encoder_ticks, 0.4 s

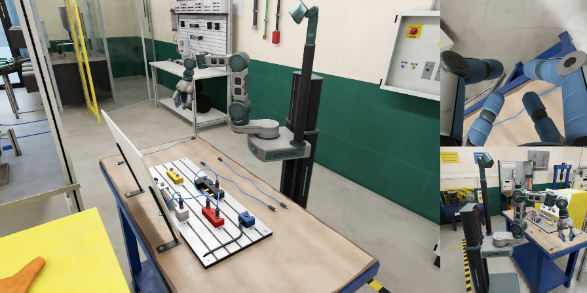R joints 11 22 -6 107 -8 63 -141, 542 -214 189, 26 -10 -96, -40 90 -19, 39, tips 0 -29 157, 29 0 157, 0 29 157, -30 0 158. Torso joints 537. Base. Camera 670 1467 706, -19 -88 -43, -98 22 -1
2177,2302,1983,3268,1959,2763,441,39,0,-29,157,29,0,157,0,29,157,-30,0,158,537,0,0,2048

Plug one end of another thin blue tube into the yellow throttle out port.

2179,2302,1982,3267,1955,2764,441,40,0,-29,157,29,0,157,0,29,158,-30,0,158,537,17,1,2164
